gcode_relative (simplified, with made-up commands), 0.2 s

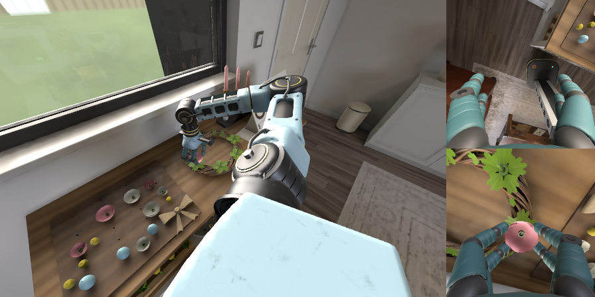R 362 -432 88, 0 0 -100, -2 100 0, 36, tips 19 -26 131, 19 26 131, -19 29 131, -19 -25 131. L 345 306 282, 0 0 -100, 0 -100 0, 112, tips 19 66 131, 19 -66 131, -19 -66 131, -19 66 131. Base. Head -67 45. Camera 84 -75 581, 27 -65 -71, -92 -39 0

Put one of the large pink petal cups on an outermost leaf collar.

T1 G91 G1 X0.0 Y0.1 Z-9.7 A0.0 B0.0 C0.0 S21.2
T1 M100 (thumb) -0.5 0.7 -1.1
T1 M100 (index) 0.0 1.0 0.0
